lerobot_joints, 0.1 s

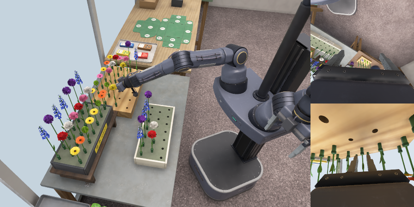R joints -4 81 -55 57 -27 16 84, 696 -484 853, 43 -63 -64, 82 57 0, 26. L joints -26 -22 -25 100 -29 88 -1, 301 370 1235, 19 0 -98, 0 100 0, 110. Torso joints 577. Base. Camera 865 609 1914, -25 -61 -75, -93 37 1
{"right_j1.pos": -3.9, "right_j2.pos": 81.2, "right_j3.pos": -54.6, "right_j4.pos": 57.3, "right_j5.pos": -27.3, "right_j6.pos": 15.8, "right_j7.pos": 83.6, "right_grip.pos": 23, "left_j1.pos": -26.4, "left_j2.pos": -21.6, "left_j3.pos": -24.7, "left_j4.pos": 100.5, "left_j5.pos": -29.0, "left_j6.pos": 88.4, "left_j7.pos": -1.5, "left_grip.pos": 100, "t1.pos": 577.0, "forward.pos": 0.0, "left.pos": 0.0, "turn_left.pos": 0.0}

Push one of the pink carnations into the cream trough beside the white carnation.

{"right_j1.pos": 0.1, "right_j2.pos": 83.1, "right_j3.pos": -52.9, "right_j4.pos": 51.2, "right_j5.pos": -27.1, "right_j6.pos": 17.6, "right_j7.pos": 82.0, "right_grip.pos": 23, "left_j1.pos": -26.4, "left_j2.pos": -21.6, "left_j3.pos": -24.7, "left_j4.pos": 100.5, "left_j5.pos": -29.0, "left_j6.pos": 88.3, "left_j7.pos": -1.5, "left_grip.pos": 100, "t1.pos": 577.0, "forward.pos": 0.1, "left.pos": 0.0, "turn_left.pos": 0.0}
